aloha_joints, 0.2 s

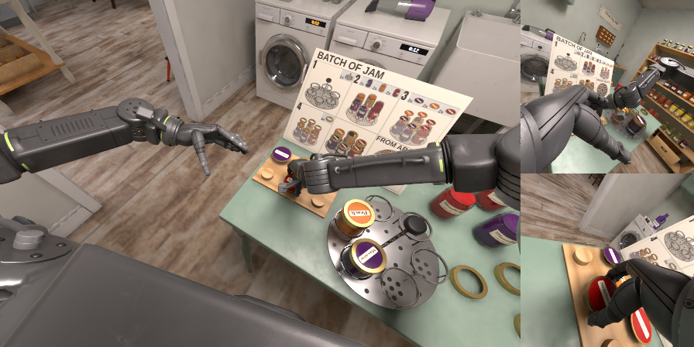R joints 91 14 -124 102 36 -50 94, 487 34 45, 0 0 -100, 91 42 0, 59, tips 13 1 105, 20 74 105, 5 72 105, -8 34 54, -18 33 49. L joints 33 79 -49 115 153 -48 -13, 379 180 231, -49 -80 -34, -85 52 -1, 81, tips 13 11 103, 18 -85 105, 3 -89 106, -11 -90 103, -23 -85 87. Torso joints 788. Base. Camera 123 24 597, 54 17 -82, 30 -95 0
[0.568, 1.386, -0.857, 2.010, 2.676, -0.836, -0.231, 1.00, 0.013, 0.011, 0.103, 0.018, -0.085, 0.105, 0.003, -0.089, 0.106, -0.011, -0.090, 0.103, -0.023, -0.085, 0.087, 1.584, 0.247, -2.165, 1.787, 0.636, -0.866, 1.643, 0.74, 0.013, 0.001, 0.105, 0.020, 0.074, 0.105, 0.005, 0.072, 0.105, -0.008, 0.034, 0.054, -0.018, 0.033, 0.049, 0.788, 0.000, 0.000, 0.000]

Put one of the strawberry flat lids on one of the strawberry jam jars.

[0.537, 1.378, -0.829, 2.008, 2.663, -0.837, -0.227, 1.00, 0.013, 0.011, 0.104, 0.018, -0.089, 0.104, 0.003, -0.089, 0.106, -0.011, -0.090, 0.103, -0.023, -0.088, 0.085, 1.702, 0.392, -2.201, 1.899, 0.685, -0.809, 1.585, 0.68, 0.013, 0.004, 0.105, 0.020, 0.073, 0.105, 0.006, 0.071, 0.105, -0.008, 0.034, 0.052, -0.017, 0.033, 0.048, 0.791, 0.000, 0.000, 0.000]
